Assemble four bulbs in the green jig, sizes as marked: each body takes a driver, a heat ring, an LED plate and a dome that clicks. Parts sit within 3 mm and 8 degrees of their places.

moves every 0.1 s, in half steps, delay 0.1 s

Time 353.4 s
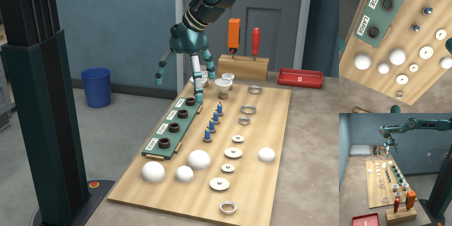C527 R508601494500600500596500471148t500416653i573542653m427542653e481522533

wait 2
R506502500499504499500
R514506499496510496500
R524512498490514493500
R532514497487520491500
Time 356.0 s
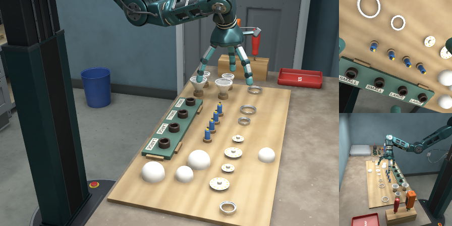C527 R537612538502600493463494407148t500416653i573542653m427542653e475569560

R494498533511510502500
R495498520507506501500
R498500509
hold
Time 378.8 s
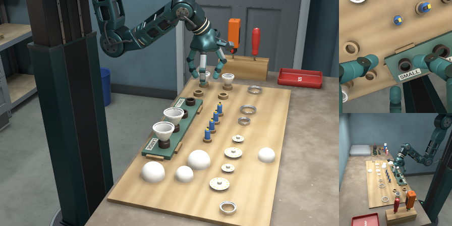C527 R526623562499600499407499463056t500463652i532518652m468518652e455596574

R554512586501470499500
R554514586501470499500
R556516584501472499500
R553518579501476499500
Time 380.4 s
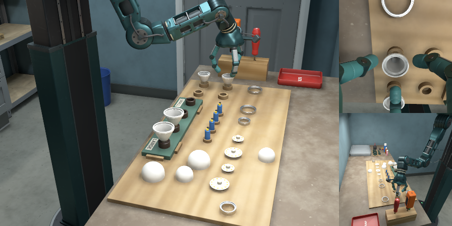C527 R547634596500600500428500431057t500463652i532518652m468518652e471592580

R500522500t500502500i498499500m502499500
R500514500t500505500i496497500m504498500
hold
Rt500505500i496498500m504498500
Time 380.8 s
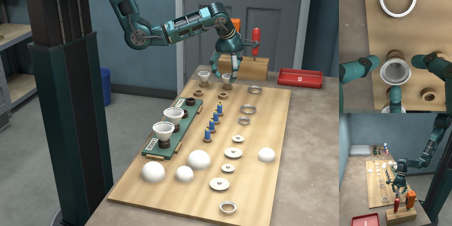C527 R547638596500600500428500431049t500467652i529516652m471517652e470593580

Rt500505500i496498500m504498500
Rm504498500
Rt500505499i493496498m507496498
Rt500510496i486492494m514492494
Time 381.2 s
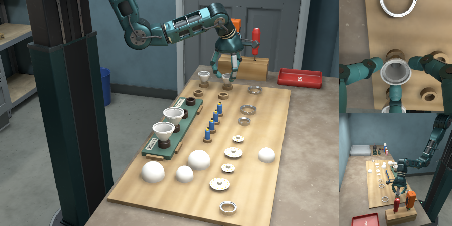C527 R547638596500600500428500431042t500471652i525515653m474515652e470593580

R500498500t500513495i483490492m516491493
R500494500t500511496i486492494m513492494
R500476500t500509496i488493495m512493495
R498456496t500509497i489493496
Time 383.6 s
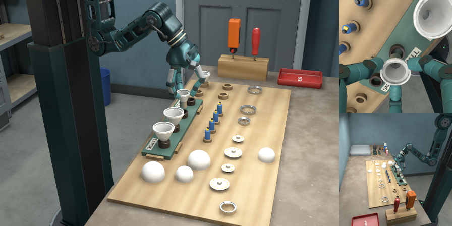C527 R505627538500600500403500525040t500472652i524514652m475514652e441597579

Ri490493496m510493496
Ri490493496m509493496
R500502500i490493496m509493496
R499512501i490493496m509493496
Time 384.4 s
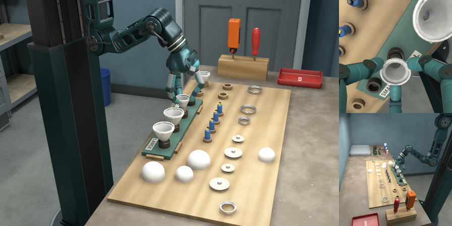C527 R504631538499600500403500525040t500472652i524514652m475514652e439597580

R500522500t500506498i493495497m507494497
R500514500t500502499i498498499m502498499
Rt500499500i501500500m499500500
Rt500499500m499501500
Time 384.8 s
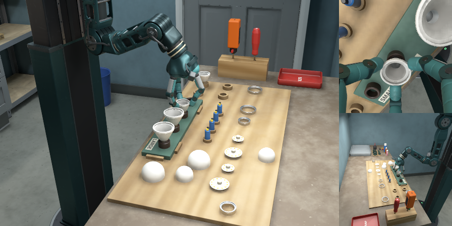C527 R504635538500600500403500525041t500472652i525514652m475515652e438597581

Rt500498500i501501500m499501500
Rt500497500i502501500m498501500
Rt500494500i506503500m495503500
Rt500494500m495503500
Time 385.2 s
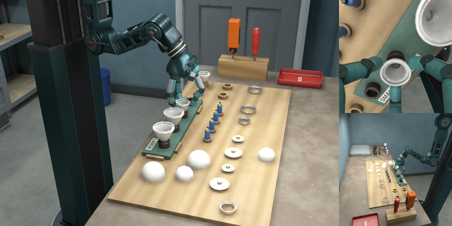C527 R504635538500600500403500525046t500469652i527515652m473516652e438597581

Rm497502500
hold
hold
R500500500
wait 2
R500480500
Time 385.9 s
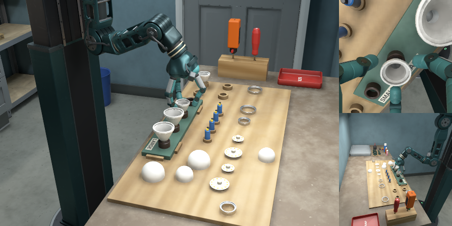C527 R504635538500600500403500525056t500463652i531518652m469518652e438597581

R502462504500498500500
R506462520500488500500
R513472539500478500500
R519482556500470500500
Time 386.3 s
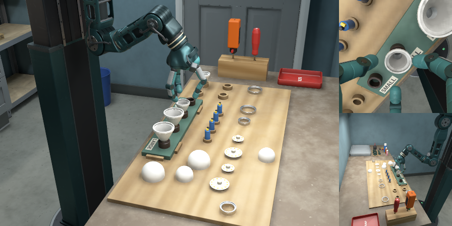C527 R505629541500600500402500519056t500463652i531518652m469518652e439597580

R522488567500464500500
R524494571501462501500
R524496571503462500500
R524498568501462499500
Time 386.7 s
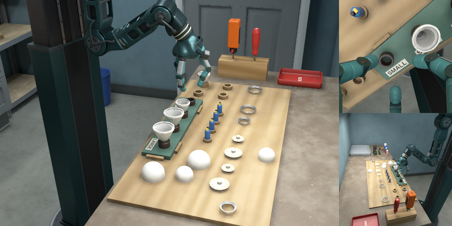C527 R510626555499600499400499493056t500463652i531518652m469518652e439597580

R524498568501462499500
R524500571501464501500
R524502571501464501500
R526504573503462500500
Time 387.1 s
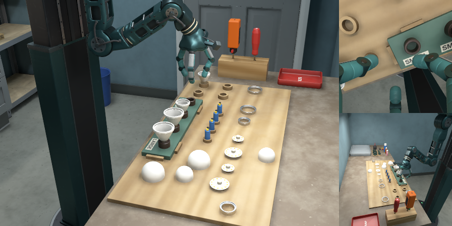C527 R515626571499600499406499465056t500463652i531518652m469518652e441597578

R526506575501462499500
R524508577501462499500
R526508578503464500500
R527510577503464500500
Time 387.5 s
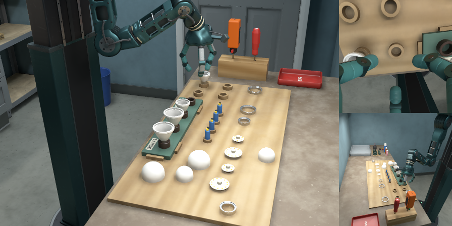C527 R521628587500600499420499440056t500463652i531518652m469518652e446597578

R527514574501468499500
R521518560501474499500
R513518542501482501500
R508510521501490501500
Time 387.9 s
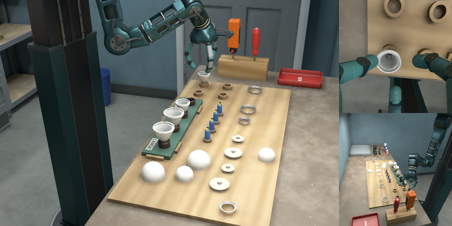C527 R525631602500600499435499424056t500463652i531518652m469518652e452597579

hold
R500500500501500499500
R499500499
R499502499
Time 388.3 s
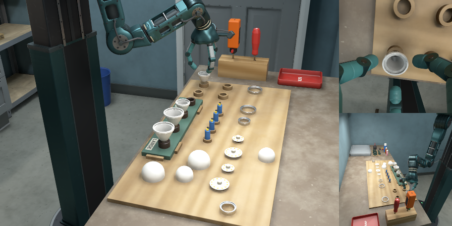C527 R526632603500600500437500422056t500463652i531518652m469518652e454596580

R499516499
R497530500
R497530500
R500522500t500502500i498499500m502499500
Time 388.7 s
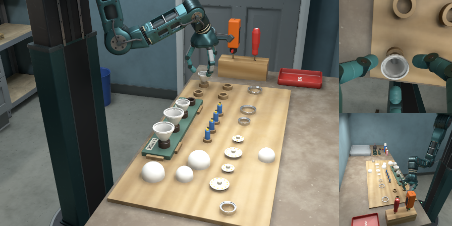C527 R526636603500600500437499422056t500463652i531518652m469518652e453597580

R500512500t500504500i496498500m503498500
R500506500
Rt500504500i496498500m503498500
Rt500504500i496498500m503498500
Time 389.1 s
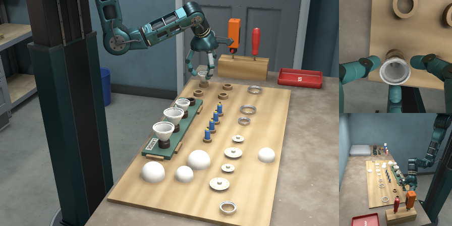C527 R526638603500600500437500422048t500468652i528516652m472516652e452597580

Rt500504500m503498500
Rt500501500i500500501m501500500
Rt500508498i489494496m510494497
R500498500t500516494i479488490m520488491
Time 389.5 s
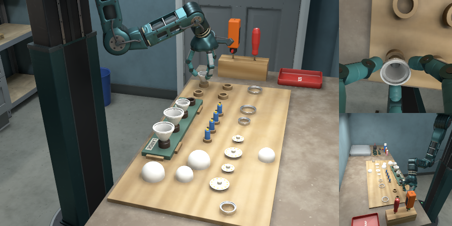C527 R526638603500600500437500422043t500470652i526515653m474515652e451597580

R500492500t500520492i475486487m524486488
R500476500t500517493i479488490m520488490
R500458497t500514494i482489491m517490492
R495454485500506500500t500512495i484490492m514492493
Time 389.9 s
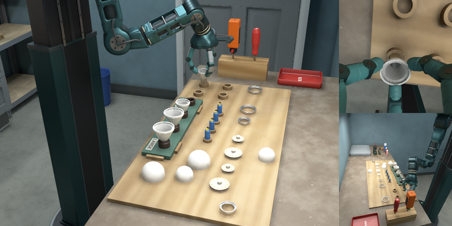C527 R526635603500600500437500422039t500472652i524514652m477514651e452597580

R489458465500512500500t500511495i485491493m513492494
R479468440500518500500t500511496i486492494m512493495
R473476418500524500500
R469486409499530501500t500512496i485491493m514492494
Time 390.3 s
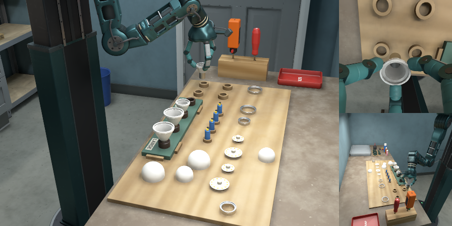C527 R523627594501600500429501429039t500472652i524514652m476514651e451597579

R471492408499534501500i485491493
R471498411499534501500
R473502415499532501500
R476504423499530501500
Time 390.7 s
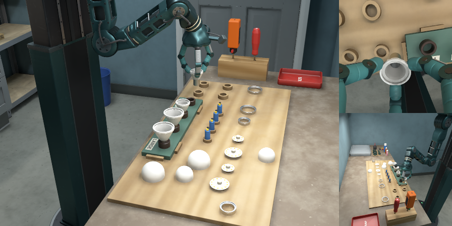C527 R516625574500600500414500449039t500472652i524514652m476514651e444597578

R478506433499528501500i486491494m513492495
R482510448497522500500
R490512464497514500500
R495508482497508500500t500511496i487491494m513492494
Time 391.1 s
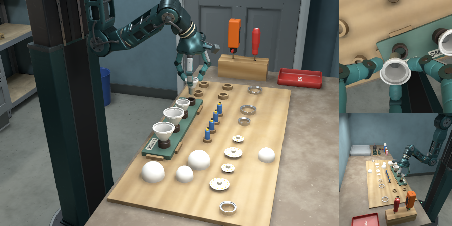C527 R512627561500600500406500465039t500472652i524514652m476514652e441597578

R498504493i487491494m512492494
Ri487491494m512492494
R500500500i487491494m512492495
R500502500i487491494m512492495
R499510501t500512496i486490494m512492495
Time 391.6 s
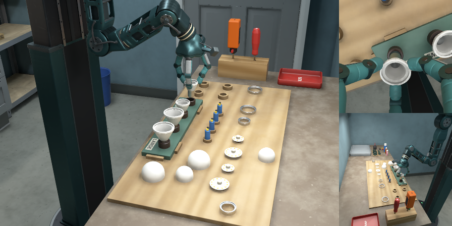C527 R512627559500600499405500467039t500472652i524514652m476514651e440597579

R496518504i486490494m512492495
R497522503i487490494m512491495
R499522501i487490494m512492495
R500522500t500511496i487490494m512492495
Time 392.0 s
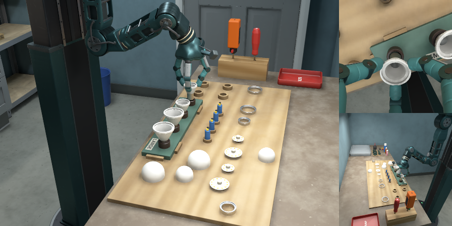C527 R511631560500600499405499467039t500472652i524514652m476514651e439597580

R500522500t500508497i490493496m509494496
R500516500t500503499i497497499m503498499
Rt500499500i501500500m499500500
Rt500499500
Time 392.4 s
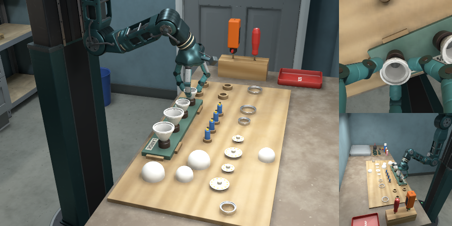C527 R511635560500600499405500467040t500471652i524514652m476514651e437597580

Rt500498500i501501500m499501500
Rt500498500i502501500m498501500
Rt500494500i505503500m495503500
Ri505503500m495503500
hold
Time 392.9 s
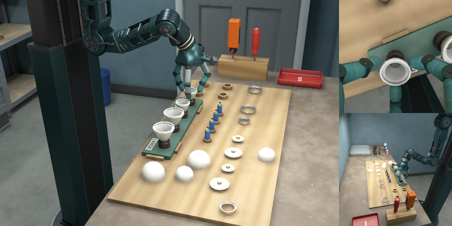C527 R511635560500600499405500467052t500465652i530517652m471517652e437597580

Rm497501500
Rm498501500
Rm499501500
Rm500500501
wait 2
R500480500
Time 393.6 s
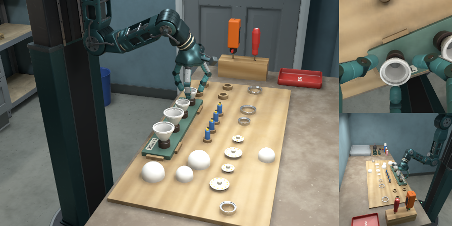C527 R511635560500600499405500467056t500464652i531518652m468518653e437597580

R503462497500498500500t500502500i498499500m503499500
R519462488500492500500t500507500i493496500m507496500
R539474476501486501500t500511500i490494500m511494500
R559490462501480501500t500511500i490494500m510494500
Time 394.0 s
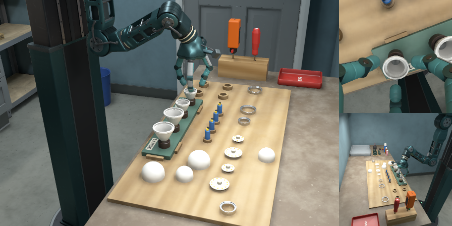C527 R515628557500600499407500462043t500470652i526515652m474515653e445597577

R573502453500476500500t500502500i496498499m505497499
R573512453500474500500t500510496i486492494m515491493
R565518459500476500500t500503500i498499500m502499500
R547522470501482499500t500507498i492496497m508495497
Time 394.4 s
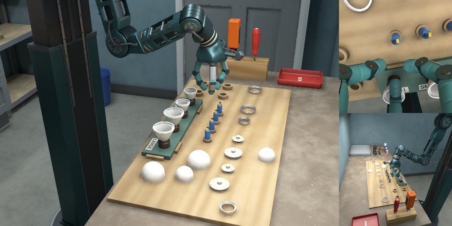C527 R530630548499600500416499446019t500480650i515509649m486508649e461595568

R530522482501486499500t500496502i504502503m495503503
R515514489499492499500t500501500i499499500m501499500
Rt500507498i491495496m508495496
Rt500499501i500500501m499501501
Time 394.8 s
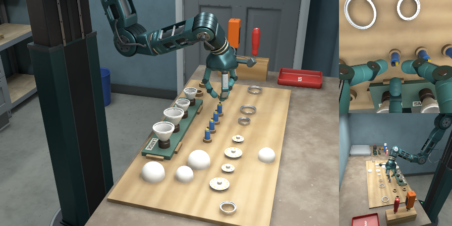C527 R535634545500600500420500440021t500479651i516509651m485509651e465593565

Rt500497502i505503502m494503502
hold
hold
R499520501i502501501
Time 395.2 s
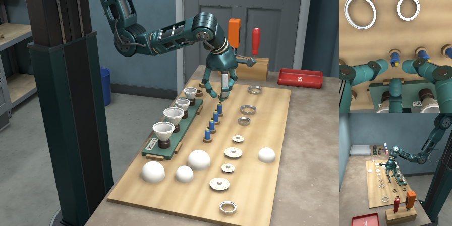C527 R535633545500600499420500440025t500478652i518510652m482510652e465593565

R497538503
R497538503
R499528501t500503500i498499500m502499500
R500518500t500505500i496497500m503498501
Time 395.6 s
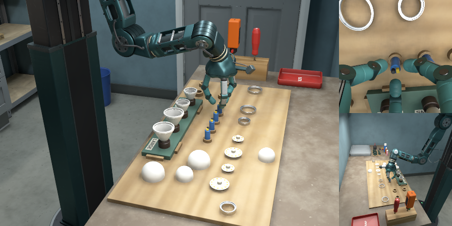C527 R534640545500600500420500440027t500478653i519511653m481511652e463594566

Rt500505500
Rt500505500i496497500m504498500
R500500500t500503499i497498499m503498499
Rt500508496i489494494m511494494
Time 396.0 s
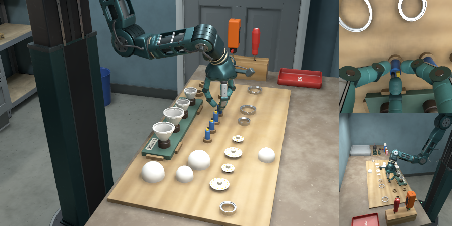C527 R534642545500600500420500440017t500484653i514508653m485509653e463594566

Rt500502499i498499499m502499499
Rt500505498i494497497m506496497
R500498500t500509496i489494494m511493494
R500492500t500512494i484491491m516491491
R500476500i485492492
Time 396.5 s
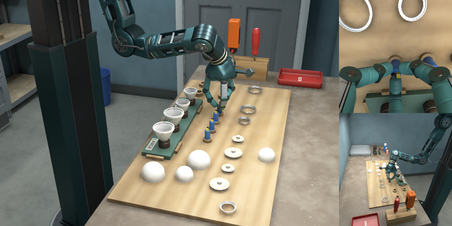C527 R534642545500600500420500440012t500487651i512507651m487507652e463594567

R499456501500504500500t500510495i487492492m514492492
R485438511500512500500t500509496i488493493m513493493
R468430520500520500500
R448438533501524501500t500508496i489493494m512493494
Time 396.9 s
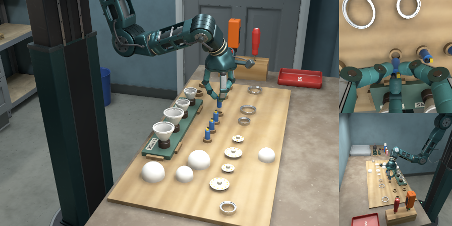C527 R533633546500600499417500444011t500487651i512507651m488507651e463594567

R434450542501526501500i489494494m511494494
R428468545500522500500
R432484541500518500500t500507497i490494495m510494495
R447500530501516501500i491495495
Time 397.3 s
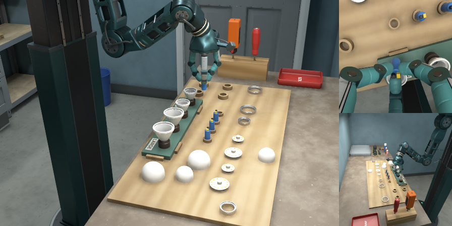C527 R520622554501600500409500459011t500487651i512507651m487507652e452597573

R466512523500512503500m509495495
R483512512t500506497
Ri492495496
Rm508495496
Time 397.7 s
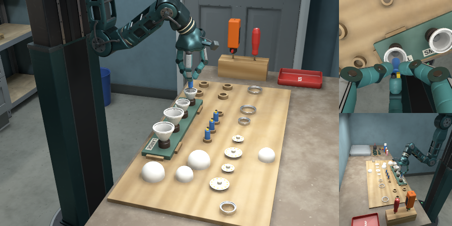C527 R512623559500600499406500467011t500487652i512507651m487507652e443597578

hold
R499502499t500505497i492496496
R497514500m508496496
R499526501t500505498
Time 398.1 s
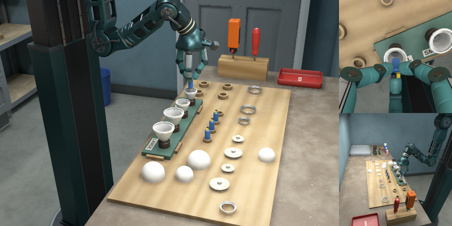C527 R512623559500600500406500467011t500487652i512507652m487507652e443597578

R499532501t500506497i491495495m509495495
R500532500t500507497i490494495m510494495
R500526500
R500518500t500505497i493496496m507496496
